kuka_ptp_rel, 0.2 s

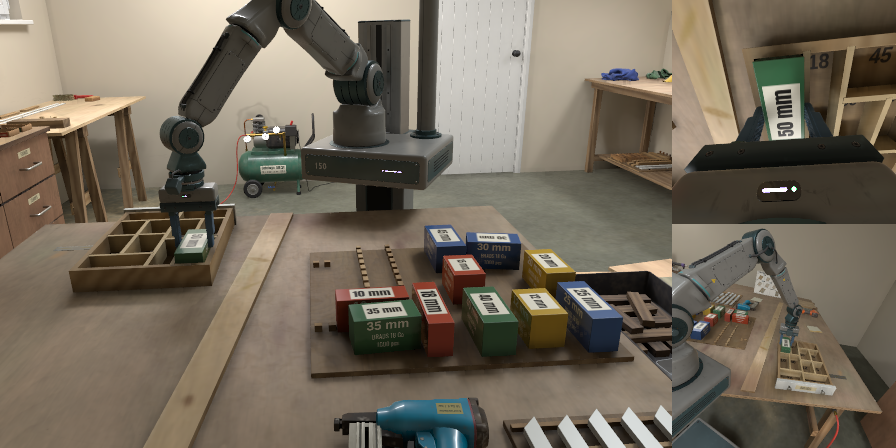R joints 4 54 -17 89 21 40 -57, 610 -152 66, 0 0 -100, 45 -89 0, 56. Torso joints 587. Base. Camera 1479 576 485, -86 -39 -34, -41 91 -3

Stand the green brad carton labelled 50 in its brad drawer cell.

PTP_REL {A1 0.10, A2 0.53, A3 0.11, A4 -0.45, A5 0.04, A6 -0.07, A7 0.04}
GRIP(45.4)
